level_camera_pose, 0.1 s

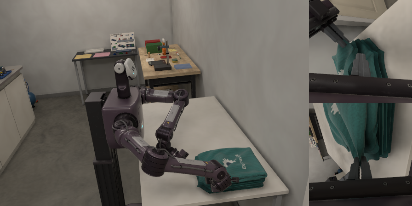R 220 943 1085, -8 58 81, 5 81 -58, 4. L 138 940 1144, 72 56 -42, -48 83 28, 0. Base. Camera 1048, -3 41 91, 100 7 0
R555736521492558581505581442004 L534735536572556458452583528000 B500500500

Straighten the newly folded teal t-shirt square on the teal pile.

R555737521492559580506580441000 L535735536
